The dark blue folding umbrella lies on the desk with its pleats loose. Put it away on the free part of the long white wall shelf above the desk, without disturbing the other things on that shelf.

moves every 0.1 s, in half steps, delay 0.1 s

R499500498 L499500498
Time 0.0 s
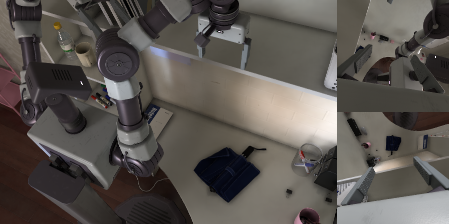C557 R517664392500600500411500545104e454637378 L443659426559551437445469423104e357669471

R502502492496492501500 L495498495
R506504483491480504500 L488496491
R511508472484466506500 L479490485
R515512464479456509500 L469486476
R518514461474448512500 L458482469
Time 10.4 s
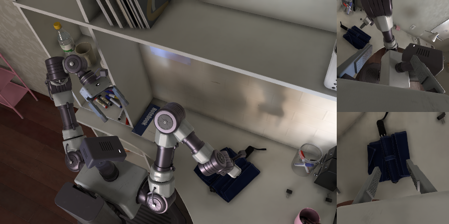C557 R532851394524593527569503428067e474753406 L423750412559551437445469423104e347767469

R501592539496498499500e537566560
R501592537496498499500
R504590536
R505586530498500500500
R506578524
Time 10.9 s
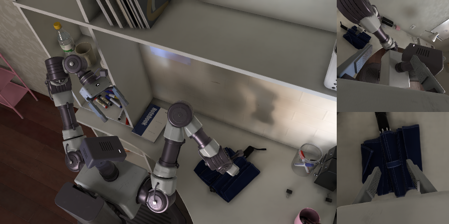C557 R533873403524594525570501429067e482770420 L422750412559551437445469423104e347767469

R508566518
R507556512500500500500
R508544508
R505534505
R501520502e509516504
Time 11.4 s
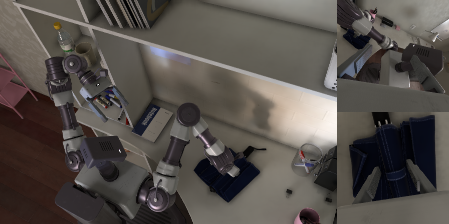C557 R535886407524594524570500429067e487782425 L422750412559551437445469423104e347767469

hold
hold
hold
R500500498500500500490
R500500500500500500490
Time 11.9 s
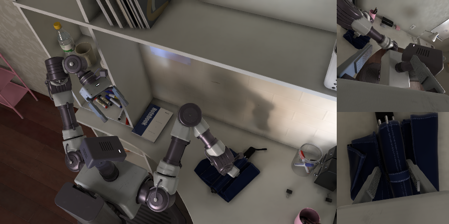C557 R535887407524594524570500429067e488783425 L422750412559551437445469423104e347767469

R500500500500500500490
R498498500500500500490
R499498498500500500490
R499498498502500500490
R500500498502500500490
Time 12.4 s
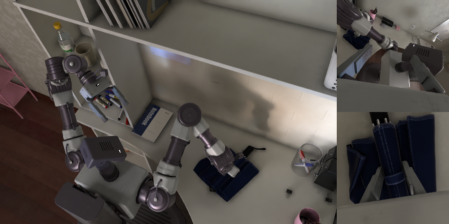C557 R535887407524594524570500429045e488782425 L422750412559551437445469423104e347767469

R500500498500500500490
R500500498500498500490
R499500498500500500490
R500498498500500500500
R503484497
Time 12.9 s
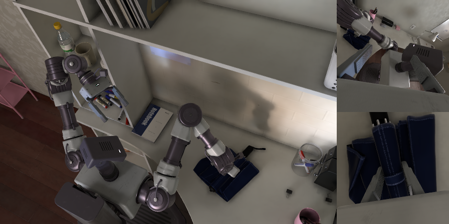C557 R535887407524594524570500429044e488782425 L422750412559551437445469423104e347767469

R505466495
R507444489498500500500
R508426485
R510412478498504500500
R512404474500510500500
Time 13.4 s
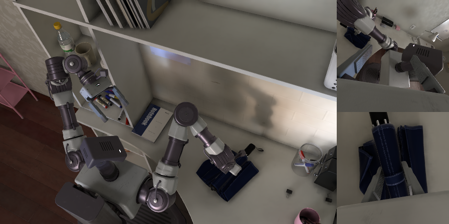C557 R537874404524594523570499428043e483773421 L423750412559551437445469423104e347767469

R516402467502518499500e464436462
R519400463504526499500e462438460
R519404457504532499500e464446462
R519410457506536499500e467456467
R517418457507536498500e470464470
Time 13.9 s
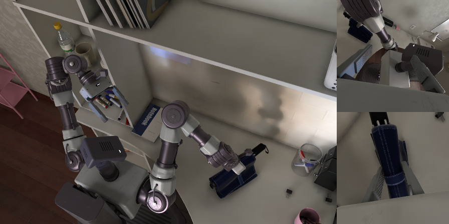C557 R541852396529593520553502415043e475758412 L422750412559551437445469423104e347767469

R517424457509538498500e472468471
R512430458509536498500e474472473
R510434457509536498500e476474474
R508440459509534498500e477476476
R505448462509532498500e480480479
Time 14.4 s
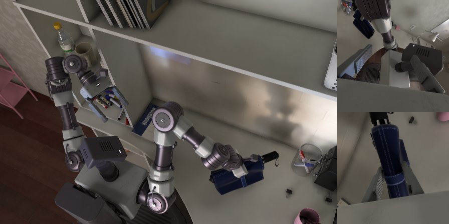C557 R544836386536592517526508404043e469751404 L422750412559551437445469423104e347767469

R504456468509528498500
R502464474507522498500
R500476484504512499500
hold
hold
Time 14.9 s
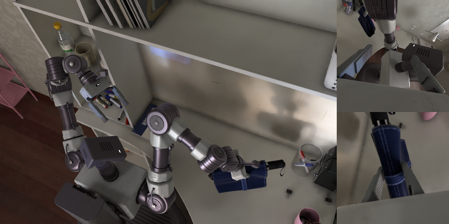C557 R545829381540590516511512401043e466748401 L422750412559551437445469423104e347767469

hold
hold
hold
hold
hold
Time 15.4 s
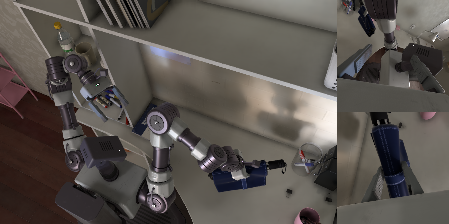C557 R545829381540590516511512401043e466748401 L423750412559551437445469423104e347767469

R498498500
hold
hold
hold
hold
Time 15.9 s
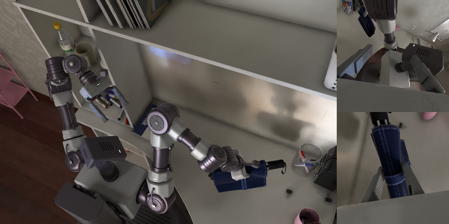C557 R545829381540590516511512401043e466748401 L423750412559551437445469423104e347767469

R499496498
hold
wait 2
R499494498 L499496498
R499488498e498492501 L499490498e500492500
R499478498e498484501 L499482498e502484500
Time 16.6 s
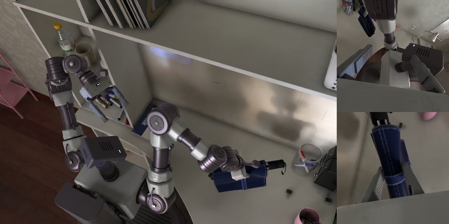C557 R545829381540591516511512401043e466748401 L423750412559551437445469423104e347767469

R498470500e497474503 L499474498e501476502
R498466500e499468504 L499468498e500470502
R499460498e499462504 L499462498e500462502
R499452498e500458502 L497454497e500456500
R499446498e496454501 L497448497e501450496
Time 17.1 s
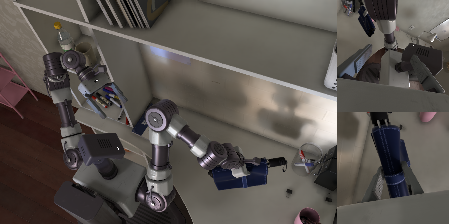C557 R545822381540590516511512401043e466740401 L423743412559551437445468423104e347759469

R499438498e492452498 L497440497e500444492
R497444497e496454501 L499446498e499448496
R497446497e498454501 L499450496e499452498
R499452498e499456504 L499454498e500456502
R500452498e500456502 L499454498e500456502
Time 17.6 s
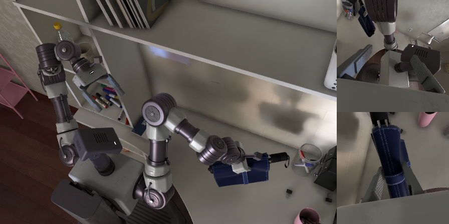C557 R545809381540590516511512401043e465728401 L423730412559551437445469423104e346746467

R499452498e500456502 L499454498e500456502
R499450498e498454501 L499454498e500454500
R499452498e500456502 L497454497e501456502
R499454498e499456504 L497456497e501458502
R499452498e499456504 L499454498e500456500
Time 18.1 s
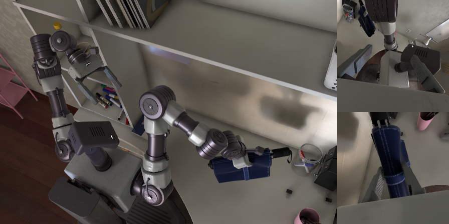C557 R545798381540590516511512401043e465718401 L422719412559551437445469423104e347736467

R498452500e497456503 L499454498e500454500
R499450498e497456503 L499454498e500456502
R497452497e500456502 L497456497e500458502
R497452497e500456502 L499456498e500456502
R499454498e500456502 L497454497e500456502
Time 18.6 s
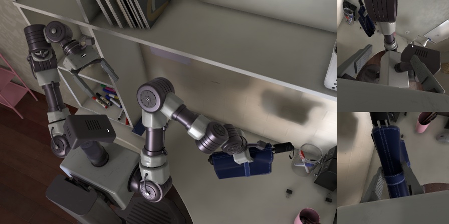C557 R545787381540590516511512401043e465707401 L423708412559551437445469423104e346725467

R499452498e499456504 L499454498e501456502
R499452498e499456504 L499454498e501456502
R499452498e499456504 L499454496e501456502
R499452498e500456502 L497454495e500456502
R499452498e500454502 L497454497e500456502
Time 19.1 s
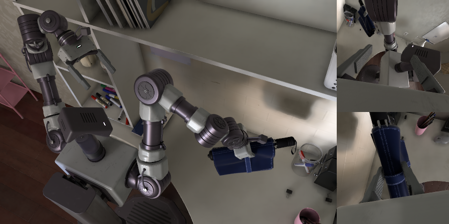C557 R545777381540590516511512401043e465696401 L423698412559551437445469423104e347714468

R497448497e498454501 L497452497e500454500
R497450497e497454503 L499452498e500454500
R499450498e499456504 L499454498e500454500
R499454498e501456504 L499456498e500456502
R499450498e500456502 L499454498e500454502
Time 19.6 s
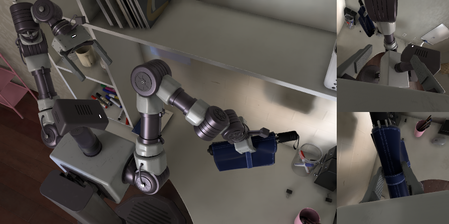C557 R545766381540590516511512401043e465685401 L423687412559551437445469423104e346703468

R499448498e498454501 L499450498e500452500
R499450498e498454501 L497452497e500454500
R497452497e500454502 L497452495e500454502
R497450497e499454504 L497452495e500452500
R499448498e499454504 L499450498e500452500
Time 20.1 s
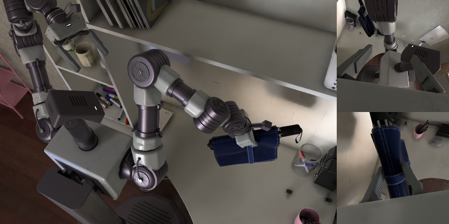C557 R545755381540590516511512401043e465673401 L423675412559551437445469423104e346692467

R499450498e499456504 L499454498e501456502
R499452498e500456502 L499454498e501456502
R499452498e500454502 L497454497e500456502
R499450498e498454501 L497452497e500454500
R497450497e497456503 L497454495e500454500
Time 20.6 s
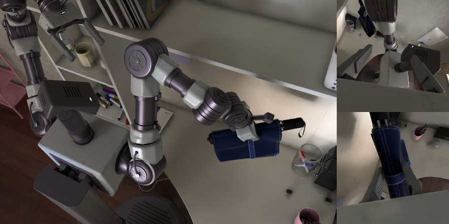C557 R545743381540591516511512401043e465662401 L423664412559551437445469423104e346681467

R497450497e497456503 L497454495e500456500
R497452497e499456504 L497456497e500456502
R499456498e501456504 L499458498e501458504
R499462498e505458505 L499464498e502464509
R499470498e504466507 L499472498e502472509
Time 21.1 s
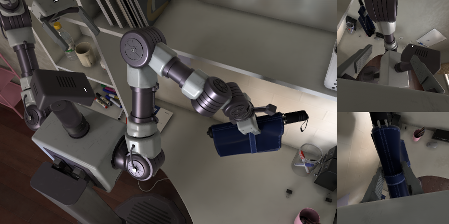C557 R545733381540590516511512401043e466652401 L423654412559551437445469423104e347670468

R499476498e503476505 L499478498e501480506
R497484497e501488504 L497486497e500488502
Re499496504
R497494497
hold
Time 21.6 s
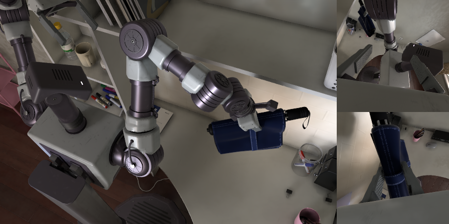C557 R545729381539591516511512401043e466648401 L423650412559551437445469423104e347668469

hold
hold
hold
hold
hold
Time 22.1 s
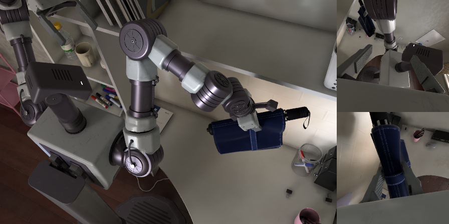C557 R545729381540590516511512401043e466648402 L422650412559551437445469423104e347668469

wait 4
R498488493500508502500
R499478487501514504500
R498466481500522508500
R497458477500526510500
R499444471497532512500
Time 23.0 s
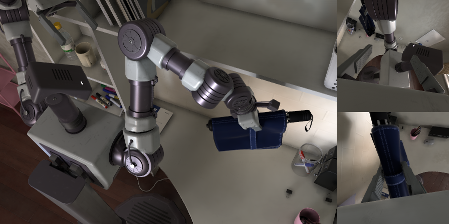C557 R545724379537592511498512401043e465648401 L423650412559551437445469423104e347668469

R499430469495536511500
R501408471494538509500e484484473
R502390474490536508500e484478465
R505376481488534505500e490474456
R505374487485532504500e502474449
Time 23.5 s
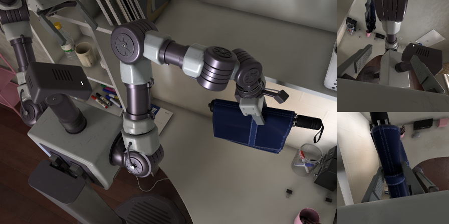C557 R546703373531595494468504405043e462643394 L423650412559551437445469423104e347667469

R509372498481528502500e510474443
R509374504477524501500e522476435
R509376513471518499500e533482440
R508382516467512498500
R505382530473510493500
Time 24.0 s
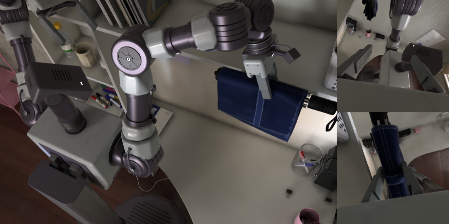C557 R548673375527591469452485414043e467638380 L423650412559551437445469423104e347668469

R500386541484512488500
R492404558502518484500e522506503
R487426569517520479500e508508516
R487452579524522477500e499506522
R491468586528518476500e499506522
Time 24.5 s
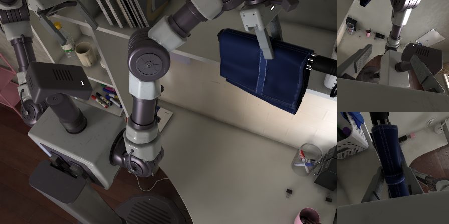C557 R548653389533588467438494422043e471639379 L423650412559551437445469423104e347668469

R499484598530510476500e494506523
R504496610530500476500e490508522
R507506615526486479500
R505516616521472482500
R497532613517466488500
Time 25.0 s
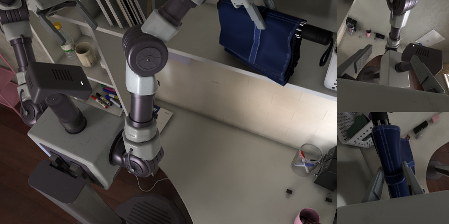C557 R549653416549587488442521421043e468640383 L423650412559551437445468423104e347668469

R491550607518466494500
R485566587515472499500
R484578568511480505500
R485580546506488510500e500506516
R487578530501494513500e513510524
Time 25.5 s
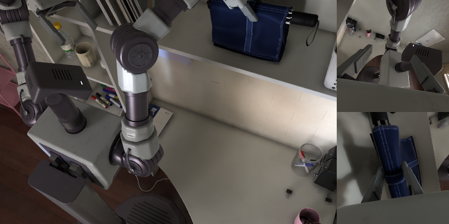C557 R546669436549587506458530414043e463640386 L422650412559551437445469423104e347667469

R490570516499498514500e517512525
R490564508495498513500e517512525
R491552502493500511500e517514523
R492538498494500507500e515514522
R493522496
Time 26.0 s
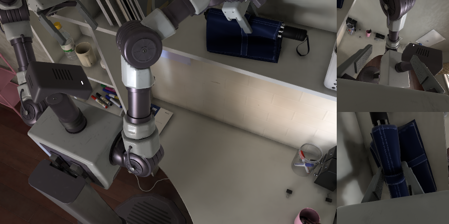C557 R545684439541591503457523413043e465642391 L423650412559551437445469423104e347668469

R495506495500500502500
hold
hold
hold
hold
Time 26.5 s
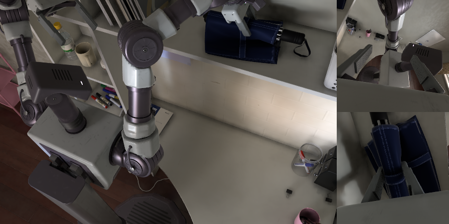C557 R544685439540592503456522413043e465643391 L422650412559551437445469423104e347667469

hold
hold
hold
R497500495
R497506495
R499508496 L499500496
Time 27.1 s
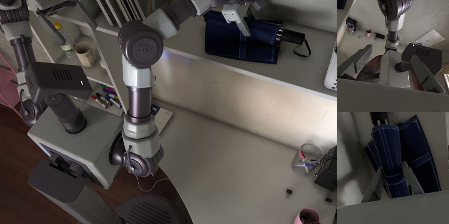C557 R544685439540592503456522413043e465643391 L422650412559551437445469423104e347667469

R499510498
R499510498
R497512497
R499510496e502508517
R499510496e504510517
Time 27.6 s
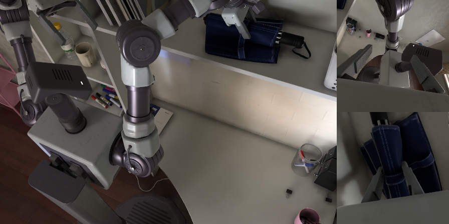C557 R544688439540592503456522413043e464643393 L422650412559551437445469423104e347668469

R499510496
R497512497
R499514498
R500496498
R502494499
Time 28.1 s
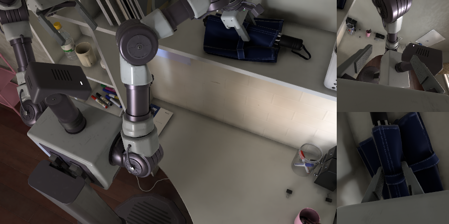C557 R544690439541591503456523413043e463644395 L422650412559551437445469423104e347668469

hold
hold
hold
hold
hold
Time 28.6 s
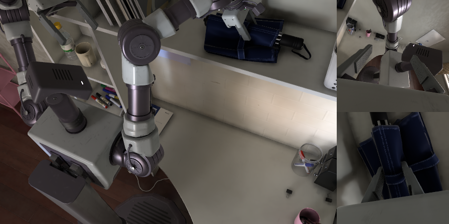C557 R544689439540592503456522413043e464644394 L423650412559551437445468423104e347668469

hold
hold
hold
hold
R497498495500500500524
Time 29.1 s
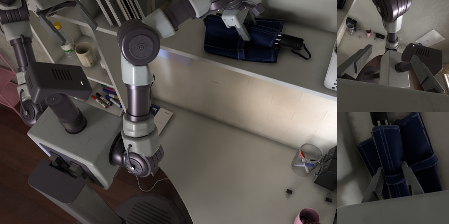C557 R544689439540592503456522413043e464644394 L423650412559551437445469423104e347668469

hold
hold
R500500498
R500500498
hold
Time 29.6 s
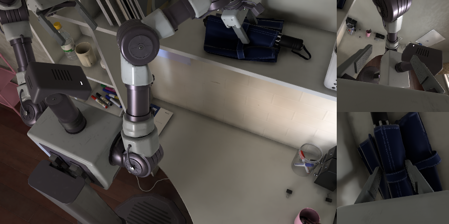C557 R544689439540592503456522413067e464644394 L422650412559551437445469423104e347668469

R499488498
R495462497503500497500
R488434491504500493500e513490479
R480410479504500491500e510486467
R473406457502504490537e495480460
